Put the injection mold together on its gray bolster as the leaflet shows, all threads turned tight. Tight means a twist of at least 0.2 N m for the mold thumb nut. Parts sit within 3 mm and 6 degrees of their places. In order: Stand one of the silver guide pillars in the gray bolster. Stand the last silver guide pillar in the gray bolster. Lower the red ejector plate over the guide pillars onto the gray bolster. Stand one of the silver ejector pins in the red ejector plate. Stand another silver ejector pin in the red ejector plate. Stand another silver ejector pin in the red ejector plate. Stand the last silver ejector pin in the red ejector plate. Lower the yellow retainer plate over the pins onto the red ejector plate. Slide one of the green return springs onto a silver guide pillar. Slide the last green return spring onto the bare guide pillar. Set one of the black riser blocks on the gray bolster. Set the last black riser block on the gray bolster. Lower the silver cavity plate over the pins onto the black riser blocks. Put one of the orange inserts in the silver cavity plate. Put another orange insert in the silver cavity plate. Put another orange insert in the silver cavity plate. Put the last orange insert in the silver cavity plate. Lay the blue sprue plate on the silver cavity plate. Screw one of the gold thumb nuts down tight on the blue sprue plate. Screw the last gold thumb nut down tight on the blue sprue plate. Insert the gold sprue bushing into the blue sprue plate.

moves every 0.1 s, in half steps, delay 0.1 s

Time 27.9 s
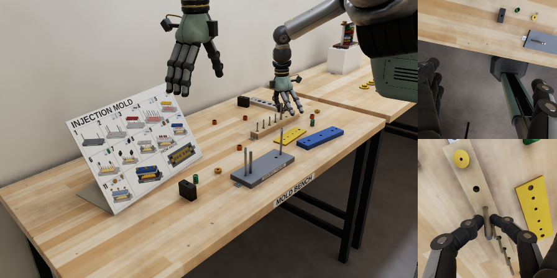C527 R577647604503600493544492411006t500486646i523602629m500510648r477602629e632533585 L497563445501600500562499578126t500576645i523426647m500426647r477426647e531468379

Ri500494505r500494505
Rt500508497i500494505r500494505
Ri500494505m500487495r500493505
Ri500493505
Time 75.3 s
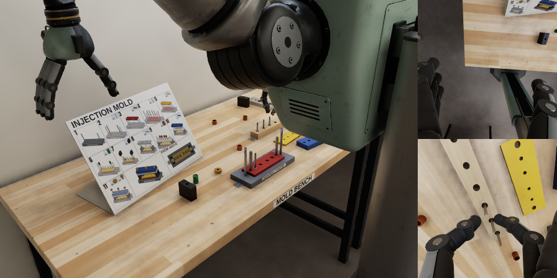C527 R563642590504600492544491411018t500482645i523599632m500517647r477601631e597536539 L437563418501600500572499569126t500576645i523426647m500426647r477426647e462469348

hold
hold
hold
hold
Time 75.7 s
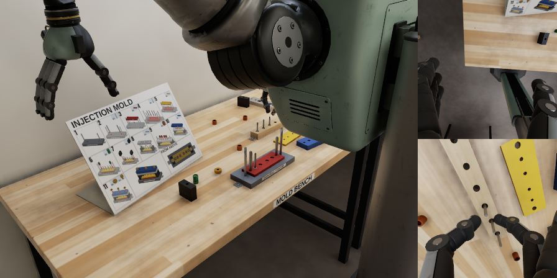C527 R564642590504600493544492410018t500482645i523599632m500517647r477601631e598536539 L437563418501600500572499569126t500576645i523426647m500426647r477426647e462469349

R500496496
hold
hold
R501498496
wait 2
R500504496
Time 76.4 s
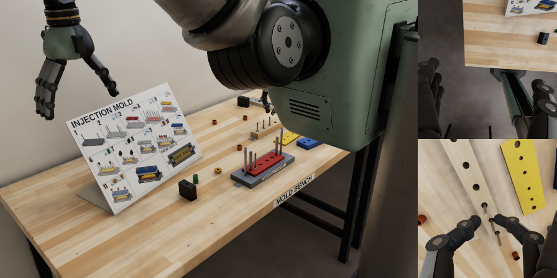C527 R563642590504600493544492410018t500482645i523599632m500517647r477601631e598535539 L437563418501600500572499569126t500576645i523426647m500426647r477426647e462469349

R500514496
R500530496497500501500
R501540498
R501534498500500500500
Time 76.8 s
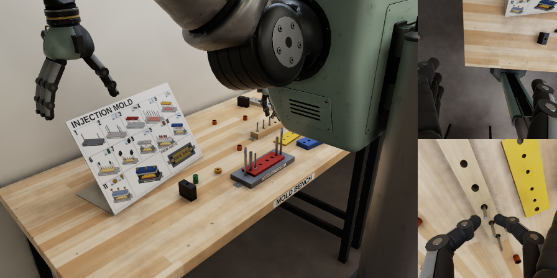C527 R563647589504600492544491411018t500482645i523599632m500517647r477601631e596538539 L437563418501600500572499569126t500576645i523426647m500426647r477426647e462469349

R501520496
R501508496
hold
hold
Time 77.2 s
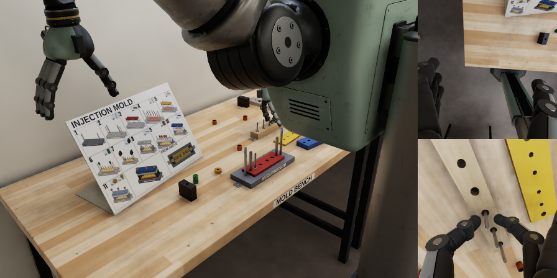C527 R563651590504600492544491411018t500482645i523599632m500517647r477601631e594542538 L437563418501600500572499569126t500576645i523426647m500426647r477426647e462469349

Rt500502500i500503497m500498500r500502498
Rt500505500m500494500
Rt500505500
Rt500505500m500494500
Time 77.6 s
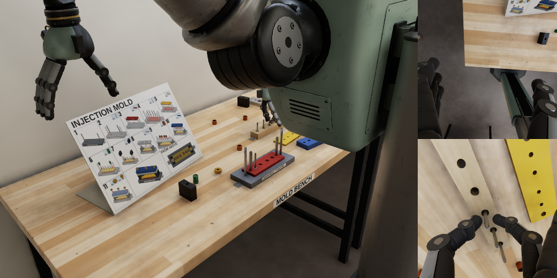C527 R563651590504600492544491411012t500484645i523599633m500514647r477600631e594542538 L437563418501600500572499569126t500576645i523426647m500426647r477426647e462469349

Rt500505500m500494500
Rt500505500m500494500
Rt500505500m500494500
Rt500502499m500495498r500502498
Rt500505497i500502498m500490495r500500499
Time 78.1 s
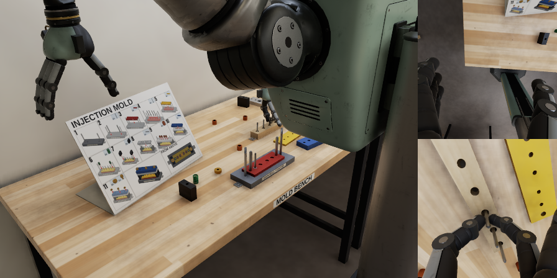C527 R563651590504600492544491411003t500489646i523598633m500509648r477600631e594542538 L437563418501600500572499569126t500576645i523426647m500426647r477426647e462469349

Rt500508496i500498502m500486493r500496503
Ri500495504m500488494r500494505
Rt500509496i500494504m500487494r500495504
Ri500495504r500497502
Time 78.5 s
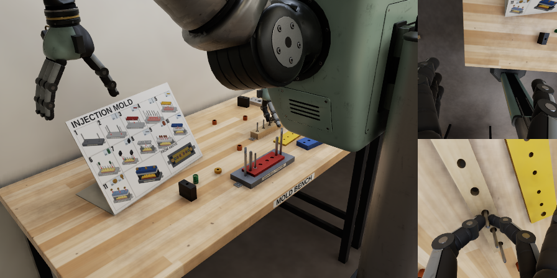C527 R563651590504600492544491411001t500489645i523596635m500507647r477594637e594542538 L437563418501600500572499569126t500576645i523426647m500426647r477426647e462469349

Ri500495503r500497502
Ri500494504
Rt500506498i500497502m500490496r500498501
Rt500502499i500502499m500497499r500501500
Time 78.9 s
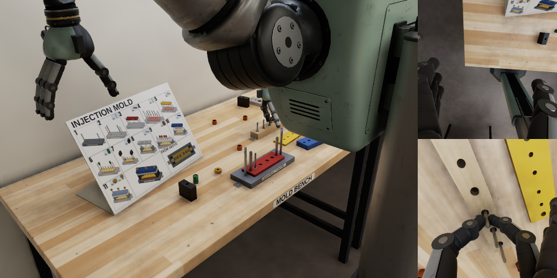C527 R563651589504600492544491411001t500489645i523589640m500507647r477590639e594542538 L437563418501600500572499569126t500576645i523426647m500426647r477426647e462469349

Rt500499500i500504497m500501500
Ri500503498
Rt500499500
Rt500499500i500503498m500500499
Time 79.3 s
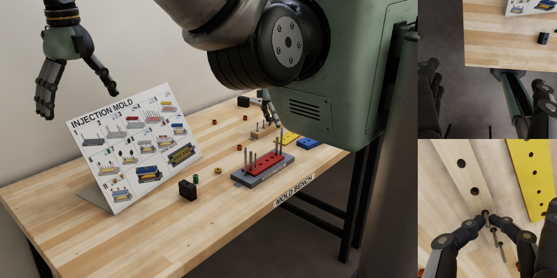C527 R563651590504600492544491411004t500488645i523589640m500509647r477590639e594542538 L437563418501600500572499569126t500576645i523426647m500426647r477426647e462469349

Rt500497500m500503500
Rt500493499i500504497m500508499r500504497
Rt500493500i500508494r500508494
Rt500496500r500509493
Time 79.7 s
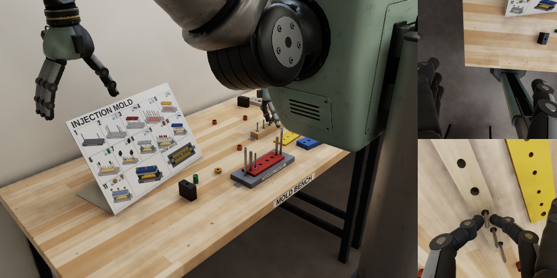C527 R563651590504600492544491411009t500485645i523592638m500512647r477591638e594542538 L437563418501600500572499569126t500576645i523426647m500426647r477426647e462469349

Rt500499500i500507494m500502500r500508494
hold
Ri500504496r500503497
Ri500506495
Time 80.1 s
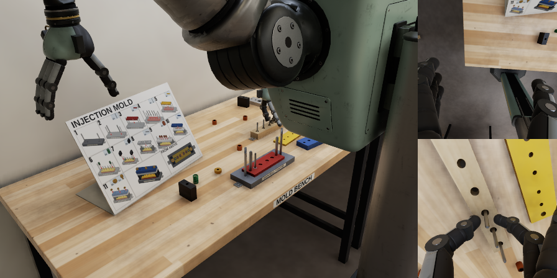C527 R563651590504600492544491411018t500481645i523597634m500517646r477600631e594542538 L437563418501600500572499569126t500576645i523426647m500426647r477426647e462469349

Rr500503497
Ri500506495
Ri500502498
Ri500501499
R503498499
R504498500i500502498
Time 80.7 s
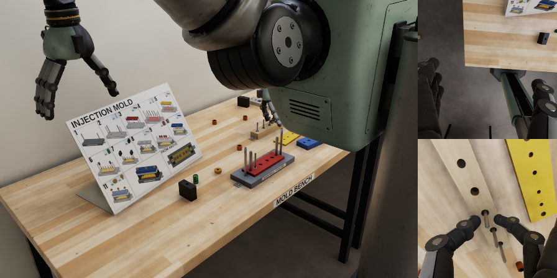C527 R563651590504600492544491411018t500481645i523601631m500517646r477600632e594542538 L437563418501600500572499569126t500576645i523426647m500426647r477426647e462469349

Rr500504496
hold
Rt500503500i500502498m500497500r500503497
Rt500505500m500496500
Rm500496500
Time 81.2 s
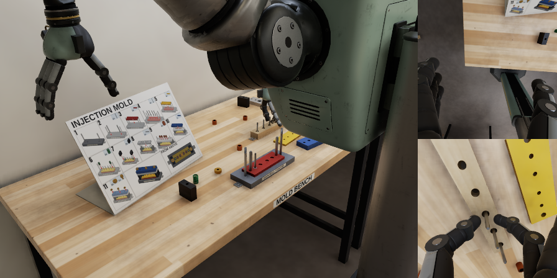C527 R563651590504600492544491411017t500482645i523601631m500516646r477600632e593542538 L437563418501600500572499569126t500576645i523426647m500426647r477426647e462469349

Rt500505500m500496500r500503497
Rt500505500m500496500
Rt500505500m500495500
Rt500505500m500495500
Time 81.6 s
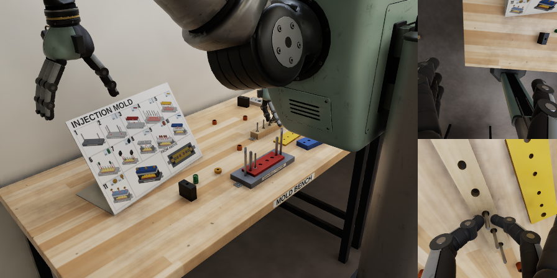C527 R563651590504600492544491411007t500487645i523600631m500512646r477599632e593542538 L437563418501600500572499569126t500576645i523426647m500426647r477426647e462469349

Rt500501500m500499500
Rt500503498i500502499m500495497r500503497
Rt500506497i500499501m500490495r500500499
Rt500508496i500494505m500488494r500496503
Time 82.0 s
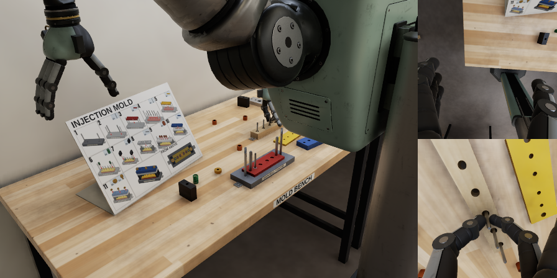C527 R563651590504600492544491411002t500489645i523601631m500510646r477599633e593542538 L437563418501600500572499569126t500576645i523426647m500426647r477426647e462469349

Rt500507497m500489495r500495504
Rt500507497i500493505r500496503
Ri500493505r500497502
hold
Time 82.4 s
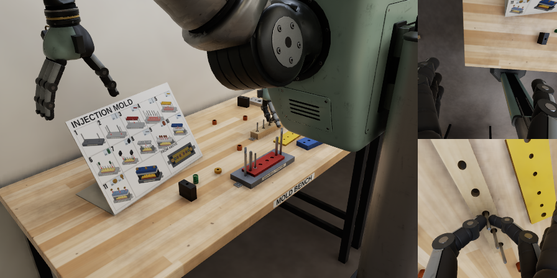C527 R563651590504600492544491411001t500490644i523593637m500509646r477591639e593542538 L437563418501600500572499569126t500576645i523426647m500426647r477426647e462469349

Ri500493504
hold
R501492496i500495503r500502499
R501482496i500494503
